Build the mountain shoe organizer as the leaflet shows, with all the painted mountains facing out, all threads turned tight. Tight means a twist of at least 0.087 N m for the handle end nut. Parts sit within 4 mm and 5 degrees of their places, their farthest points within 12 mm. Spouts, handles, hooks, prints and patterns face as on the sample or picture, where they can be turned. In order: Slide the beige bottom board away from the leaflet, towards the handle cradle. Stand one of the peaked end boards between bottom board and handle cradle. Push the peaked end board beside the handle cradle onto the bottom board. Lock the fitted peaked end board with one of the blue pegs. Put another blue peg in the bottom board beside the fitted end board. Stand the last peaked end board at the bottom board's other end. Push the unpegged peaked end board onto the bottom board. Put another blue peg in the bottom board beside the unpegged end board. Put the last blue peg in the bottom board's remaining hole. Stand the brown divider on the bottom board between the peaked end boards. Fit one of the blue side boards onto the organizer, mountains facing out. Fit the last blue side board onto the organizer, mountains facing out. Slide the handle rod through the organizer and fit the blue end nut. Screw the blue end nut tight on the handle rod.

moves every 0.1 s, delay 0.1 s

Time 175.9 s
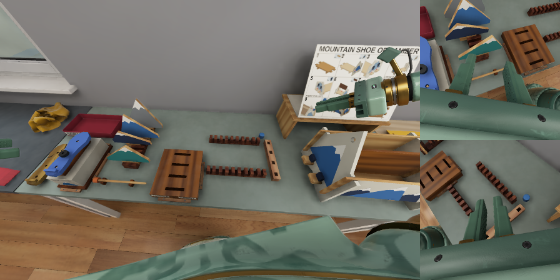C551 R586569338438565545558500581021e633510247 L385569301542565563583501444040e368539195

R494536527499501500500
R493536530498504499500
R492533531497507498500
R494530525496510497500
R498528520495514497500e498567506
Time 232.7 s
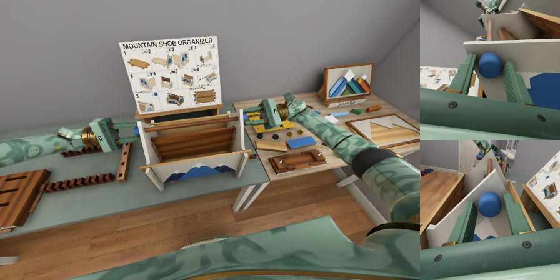C551 R536591352401500485486462591040e607578290 L440593335599501517505592461040e380549268

R500499499499500500460 L500500500500500500460
R499499499
L500499499
hold
hold
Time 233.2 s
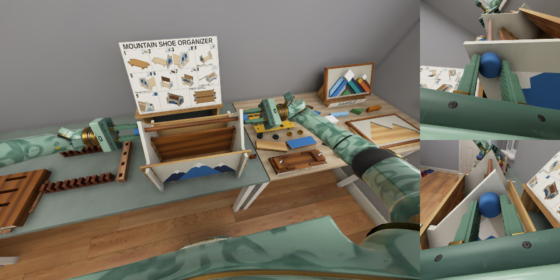C551 R535591352401500485486463592029e607578290 L440593335599501517505592461028e380549268

R500500499479500496500 L501500499522500504500
R500500499457500492500 L501500499544500508500
R500500499449500491500 L500500499551500509500
R500500499449500491500e504492503 L500500499551500509500
R500500499449500490500 L500500499551500509500
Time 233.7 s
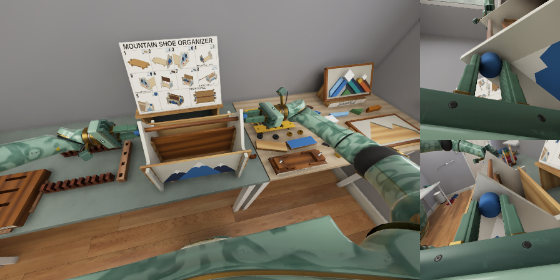C551 R536590352401500485485525596029e607577291 L440593335599501517495597522028e379552266

R500500499449500490500 L500500499551500509500
R500501499449500490500 L500500499551500509500e500508497
R500501499449500490500 L500500499551500509500
R500501499449500490500 L500500499551500509500
R500500499450500490500 L500500499551500509500
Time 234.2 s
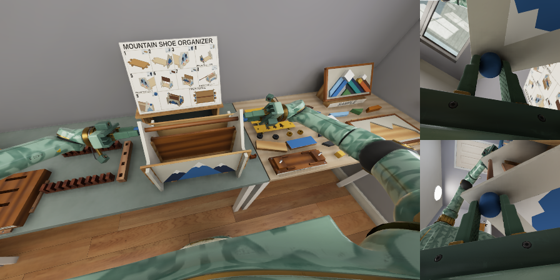C551 R535591352401499485494595531029e609573293 L440593335599501516484534593028e378557263

R500500499449500490500 L500500500551500509500
R500500499449500490500 L500500500551500509500
R500500499449499490500 L500500500551500509500
R500500499449499490500 L500500499551499509500e499505496
R500500499449499490500e502490504 L500500500551499509500
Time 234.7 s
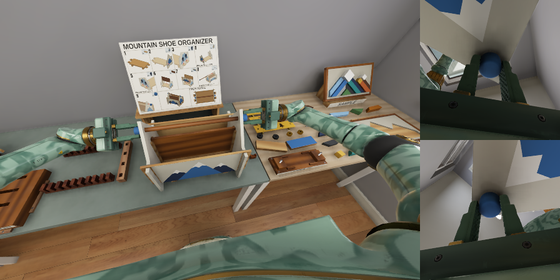C551 R535591352401499485508578438029e610570294 L440593335599501516488440579028e379563261

R500500499449500490500 L500500500551500509500
R501500499450499490500 L500500500551499509500
R500500499450499490500 L500500500551499509500
R500500499449499490500 L499499500551499509500
R501500499449499490500 L500499500551499509500
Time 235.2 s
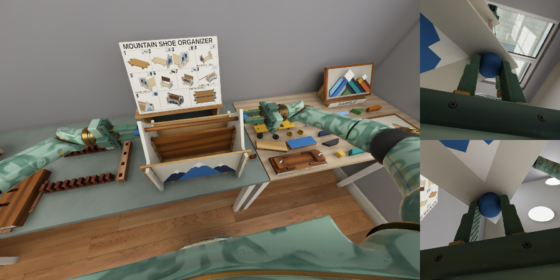C551 R535590352401499486514491401029e611565295 L440593335599501516503400493028e379567259

R501500499449499490500 L500499500552500509500
R500500499449499490500 L499500500552500509500
R501500499449499490500 L499500500551500508500e502506498
R501500499453500491500e500489505 L500499500547500508500
R501499499469500495500 L499499500531500505500
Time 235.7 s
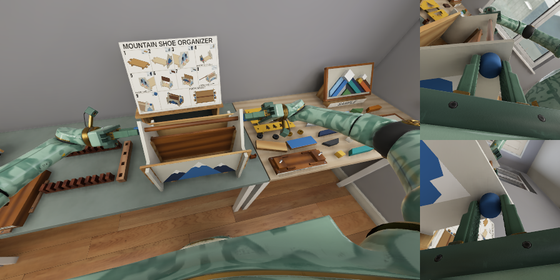C551 R535590351401500485507412452029e611561297 L440593335599501516515450415029e380571257

R500500499487500498500 L500499499513500502500
hold
hold
R500500500498500499532 L500500500502500500532
hold
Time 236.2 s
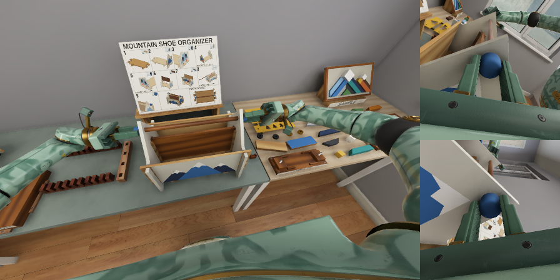C551 R535590351401500485505405468028e611560298 L440593335599501516516466407028e381572256

R500500500498500500500
L500499499
R500499499
hold
hold
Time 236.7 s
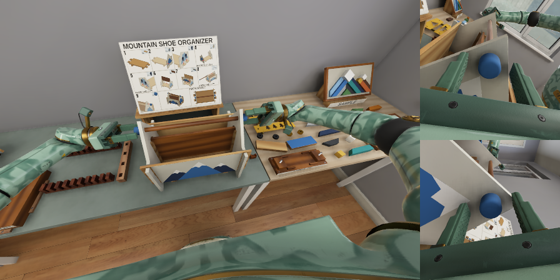C551 R535591351401500485505405470060e611560298 L440593335599501516516467407060e381572257

R501499500
R503499500 L498500499
R509500501 L491500498
R517499502 L483499496
R521497497 L481496489
R522493490 L484494482
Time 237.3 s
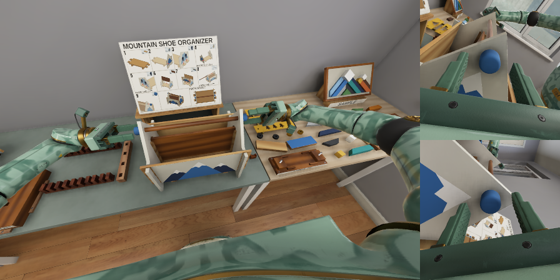C551 R539590352401500485505405470060e612559298 L436593334599501517516467407060e380571256

R520489479 L490490473
R517487472 L495487468
R513488474 L498488471
R509491481 L499492479
R505496490 L499496490
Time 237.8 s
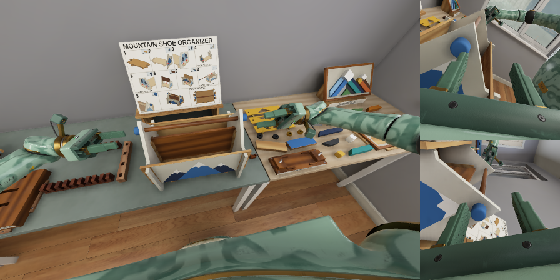C551 R549585341401500485504405469060e622554288 L431588321599501517516467407060e372567243

hold
R500500500
hold
hold
hold
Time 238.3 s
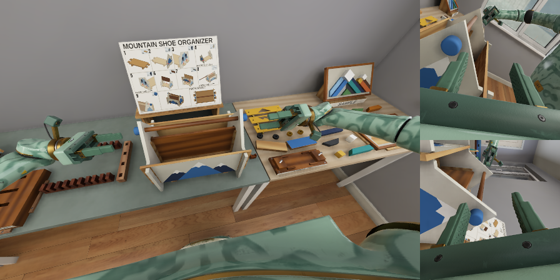C551 R550584339401500485505405470060e624553285 L430587318599501517516467407060e371565240

hold
hold
hold
hold
hold
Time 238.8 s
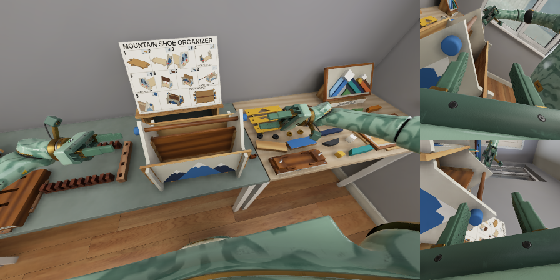C551 R550584339401500485505405470060e624553285 L430587318599501516516467407060e371565240

hold
hold
hold
hold
hold
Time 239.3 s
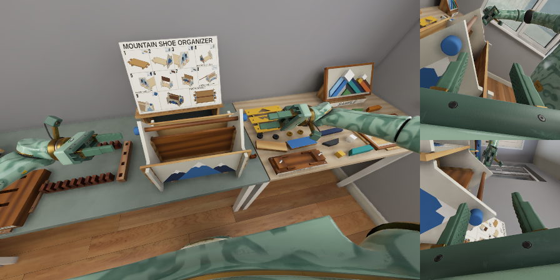C551 R550584339401500485505405470060e624553285 L430587318599501516516467407060e371565240

done
